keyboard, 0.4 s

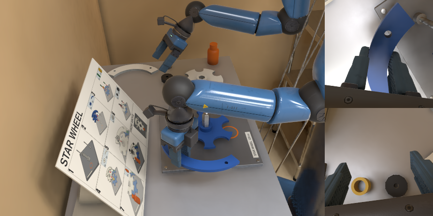R -51 644 1031, -62 77 -17, -27 0 96, 90. L 7 664 573, 0 100 0, 65 0 76, 31. Base. Camera 1611, -4 65 76, 100 7 0

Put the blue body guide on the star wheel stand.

L> a29 r42 w72 e27 x31
